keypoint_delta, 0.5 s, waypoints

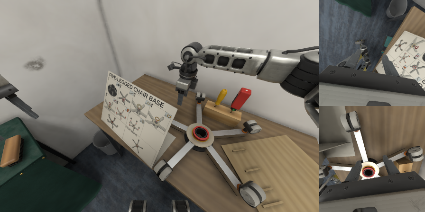R 114 347 388, 1 100 0, 50 -1 87, 62. L -362 224 151, 1 100 -1, 40 0 91, 62. Base. Head 0 46. Camera 531, 0 72 69, 100 0 0

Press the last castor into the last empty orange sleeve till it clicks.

R514496488500499499500500499 L500500500 B500500500
